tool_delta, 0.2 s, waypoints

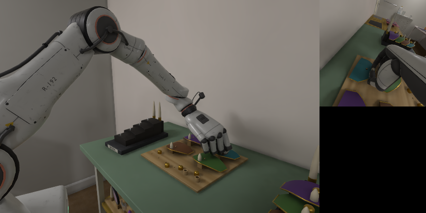R 229 351 689, 30 95 12, 50 -4 -87, 0, tips 24 50 154, 26 79 156, 9 61 96, -14 57 86, -30 58 77. Camera 379, 0 22 98, 100 1 0

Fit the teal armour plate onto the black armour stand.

R502500496500500500500t501510496i502491496m500500497r500501497l500501498
